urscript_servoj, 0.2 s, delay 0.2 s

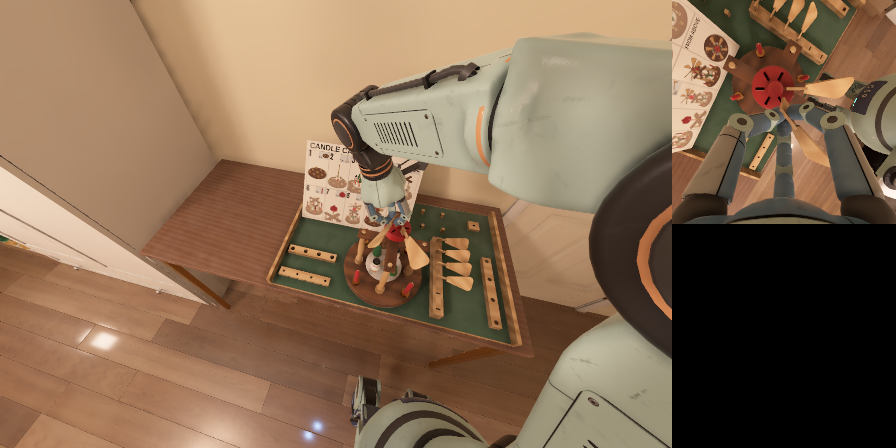R joints -36 13 99 -25 74 -135, 391 180 327, 6 -36 -93, -100 -3 -5, 1, tips 0 -6 146, 11 7 146, -6 4 146. Torso joints 282. Base. Camera 44 229 743, 57 15 -81, 25 -97 0
servoj([-0.6345, 0.2309, 1.7199, -0.4284, 1.2947, -2.3628])
rq_move(253)
set_thumb([0.000, -0.006, 0.146])
set_index([0.011, 0.007, 0.146])
set_middle([-0.006, 0.004, 0.146])
set_torso([0.282])
set_base([0.000, 0.000, 0.0000])

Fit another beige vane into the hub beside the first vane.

servoj([-0.6314, 0.2409, 1.7441, -0.4337, 1.2576, -2.3656])
rq_move(255)
set_thumb([0.000, 0.000, 0.143])
set_index([0.003, 0.002, 0.142])
set_middle([0.001, -0.001, 0.142])
set_base([0.000, 0.000, -0.0001])
